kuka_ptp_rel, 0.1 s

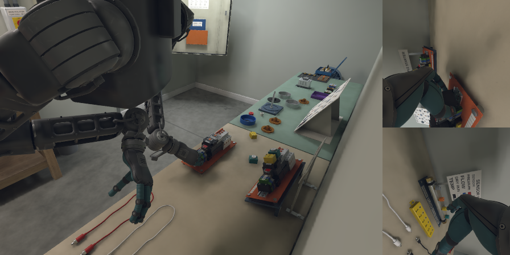R joints -60 12 -50 132 -85 -105 52, 34 -193 214, -34 -61 -72, 89 -45 -4, 96, tips 15 -12 123, 21 106 124, 4 106 125, -13 107 122. L joints -40 34 -49 107 -77 -72 44, 135 241 47, 30 75 -59, -89 44 11, 26, tips 16 -18 124, 15 -74 126, 7 -45 62, -10 -43 56. Torso joints 598. Base. Camera 284 -536 687, -19 84 -51, 97 24 2

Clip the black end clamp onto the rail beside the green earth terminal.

L: PTP_REL {A1 -0.04, A2 0.08, A3 -0.09, A4 -0.26, A5 -0.44, A6 -0.04, A7 0.66}
L: GRIP(11.1)
